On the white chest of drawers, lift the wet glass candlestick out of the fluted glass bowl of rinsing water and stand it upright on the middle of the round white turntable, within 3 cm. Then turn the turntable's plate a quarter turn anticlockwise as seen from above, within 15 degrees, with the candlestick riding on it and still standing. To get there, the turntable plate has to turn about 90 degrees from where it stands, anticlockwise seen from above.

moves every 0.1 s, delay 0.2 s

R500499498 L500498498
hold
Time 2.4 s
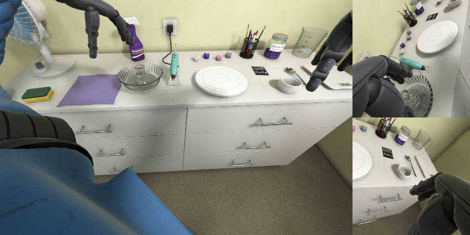C548 R575539313500600500567500574096t517487622i529606624m506607625r482607621e601504230 L457543355500600500433500426096t517513622i529394623m506393625r482393621e388546313

Lr501511502
Lr504542495
Lr505563468
Lr503550450
Lr501522458
hold
Lr500501493
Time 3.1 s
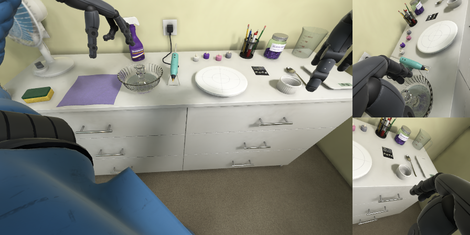C548 R575539313500600500567500574096t517487622i529606624m506607625r482607621e601504230 L457543355500600500433500426096t517513622i529394623m506393625r487457591e388546313

L500499499r500499495
L500502503500501499500t500494502i499506501m500506500r500499496
L501508509501503496500t500489502i499511501m500512500
L502515517501505493500t500488501i499507500m500512500
L502520525501508491500t500495500i500505500m500505500
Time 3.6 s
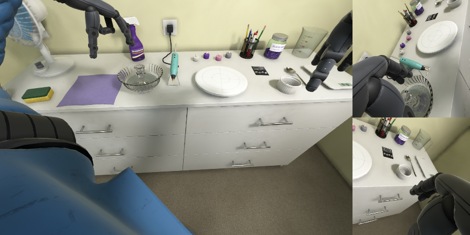C548 R575539313500600500567500574096t517487622i529606624m506607625r482607621e601504230 L457544356500600500432500426096t517512622i529396624m506395625r487460568e387547313

L502524530501509489500t500497500i500504500m500504500
L502525533501510487500t500497500
L503524533501511486500t500490501i500506501m500506500r500500498
L503521532501511486500t500498500i500502500m500502500r500500499
L503518528502509493500t500502500i500499500m500499500r500500501
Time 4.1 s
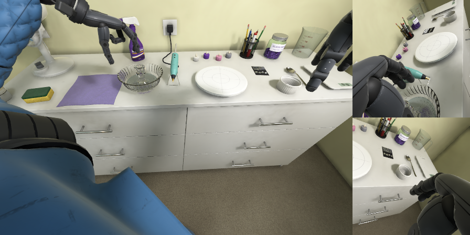C548 R575539313500600500567500574096t517487622i529606624m506607625r482607621e601504230 L459556370518598499423514437076t517500624i528407625m506407625r487460567e386552309

L503514524503508503500r500500501
L505510520503507510500
L506508518503507514500
L505506515503506514500
L503505513502505513500
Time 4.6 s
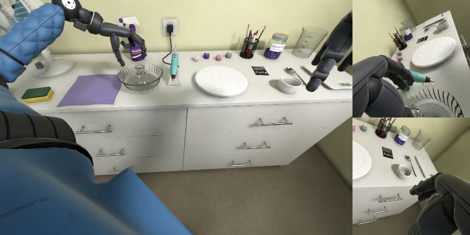C548 R575539313500600500567500574096t517487622i529606624m506607625r482607621e602504230 L461566386523597497414519452075t517499624i528408625m506408625r487460567e390548316

L502503509502504510500
L502501506501503507500
L501500502501501504500
L501498500
hold
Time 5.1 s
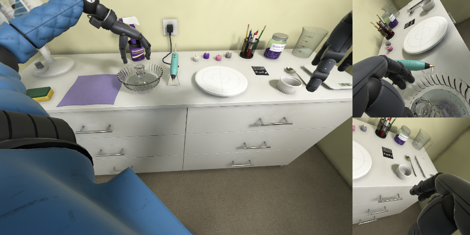C548 R575539313500600500567500574096t517487622i529606624m506607625r482607621e601504230 L462569393501600499408501461075t517499624i528408625m506408625r487460567e397539324

L500498498500500500500
Lt500502500m500501500
L500502499t500497500i500504500m500505500
L501507499t500497500
L501512499i500504500m500505500
L500517500t500497500i500504500m500505500
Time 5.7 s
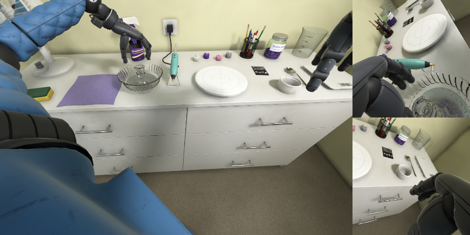C548 R575539313500600500567500574096t517487622i529606624m506607625r482607621e601504230 L462570394500600500408500461074t517500624i528409625m506409625r487460567e397539325

L500518500i500504500m500505500
L500517499t500497500i500505500m500505500
L500512498i500505500m500505500
L500507498t500497500i500505500m500505500
L500503498i500505500m500505500
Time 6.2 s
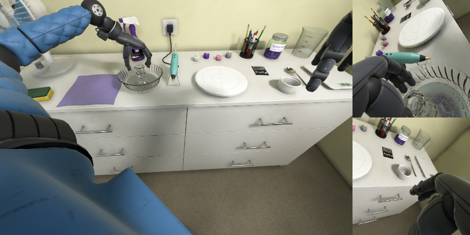C548 R575539313500600500567500574096t517487622i529606624m506607625r482607621e601504230 L462579394500600500408500461062t517495624i527416625m506417625r487460567e396540324

L500500498t500497500i500505500m500505500
Lt500497500i500505500m500505500
Lt500496500i500505500m500505500
Li499505500m500505500
Lt500496500i499505500m500500499
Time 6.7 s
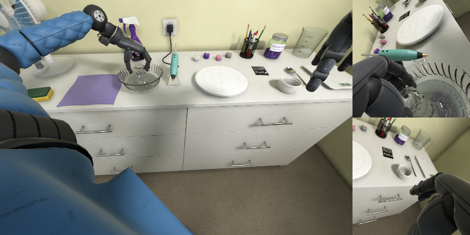C548 R575539313500600500567500574096t517487622i529606624m506607625r482607621e601504230 L462582394500600500408500461050t517491624i526423625m506425625r487460567e396541324

Lt500495500i499506500m500498500
Lt500495500i499506500
Lt499501500i499506500
Lt500498500i500502500m500501500
Lt500490499i500504499m500505499r500500499
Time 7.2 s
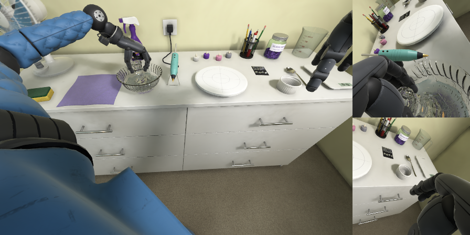C548 R575539313500600500567500574096t517487622i529606624m506607625r482607621e601504230 L462582394500600500408500461039t517485624i525432625m506426625r487460567e396541324

Lt501479496i499509497m500510497r500500497
Lt502471492i499514495m500514495
L500496497t502477493i499512496m500513496r500500497
Lt501484496i499509498m500511497r500500497
R500498498 Lr500500497
